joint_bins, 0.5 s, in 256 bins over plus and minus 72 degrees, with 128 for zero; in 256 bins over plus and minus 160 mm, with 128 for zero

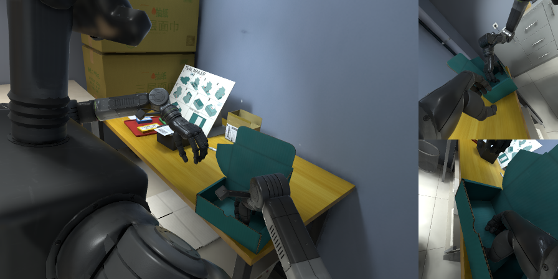R joints 53 36 -49 114 52 -75 12, 480 -84 17, 0 0 -100, 69 72 0, 40, tips 15 17 124, 21 71 125, 4 73 125, -12 76 121, -27 77 109. L joints 72 53 -58 97 122 -63 -57, 486 137 125, 2 -37 -93, -3 93 -37, 35, tips 15 -22 124, 21 -72 126, 4 -72 125, -13 -72 122, -27 -74 109. Torso joints 180. Base. Camera -44 -362 549, 70 57 -43, 67 -74 10

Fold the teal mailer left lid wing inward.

128 128 128 128 128 128 128 68 129 130 128 128 127 128 128 128 128 128 128 128 128 128 128 122 106 141 82 145 118 98 95 128 128 128 128 128 128 128 128 128 128 128 128 128 128 128 128 128 128 128
